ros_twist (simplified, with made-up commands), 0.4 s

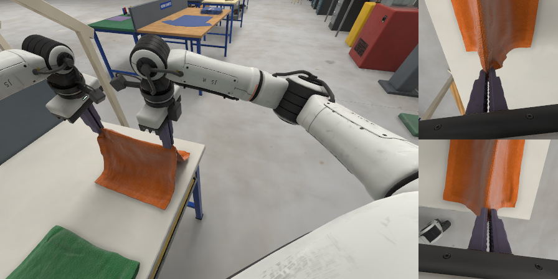R 513 -64 991, 14 2 -99, 76 -64 9, 5. L 674 131 990, 28 8 -96, -76 63 -17, 4. Base. Head -24 46. Camera 144 -33 1364, 64 -29 -72, -41 -91 0

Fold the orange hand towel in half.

right_twist: {linear: {x: 0.016, y: -0.013, z: 0.118}, angular: {x: -0.07, y: -0.08, z: -0.02}}
right_gripper: {position: 0.007}
left_twist: {linear: {x: 0.019, y: -0.017, z: 0.118}, angular: {x: -0.15, y: -0.17, z: -0.04}}
left_gripper: {position: 0.000}
cmd_vel: {linear: {x: 0.000, y: 0.000}, angular: {z: 0.000}}
head: {pan: 0.00, tilt: 0.00}
